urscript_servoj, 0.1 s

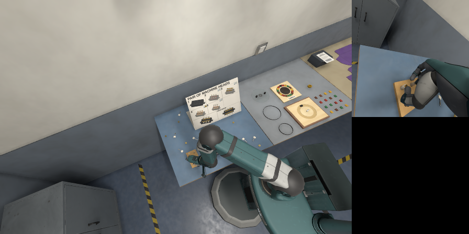R joints 35 63 126 -46 0, 408 -222 39, 0 0 -100, 82 -57 0, 11, tips 18 28 107, 18 65 108, 7 44 74. Torso joints 878. Base. Camera 409 46 1205, 6 -50 -87, -98 12 -13
servoj([0.6045, 1.0983, 2.2055, -0.8096, -0.0001])
rq_move(225)
set_thumb([0.018, 0.028, 0.107])
set_index([0.018, 0.065, 0.108])
set_middle([0.007, 0.044, 0.074])
set_torso([0.878])
set_base([0.000, 0.000, 0.0000])

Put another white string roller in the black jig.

servoj([0.6039, 1.1324, 2.1827, -0.8206, 0.0004])
rq_move(226)
set_base([0.000, 0.000, 0.0001])
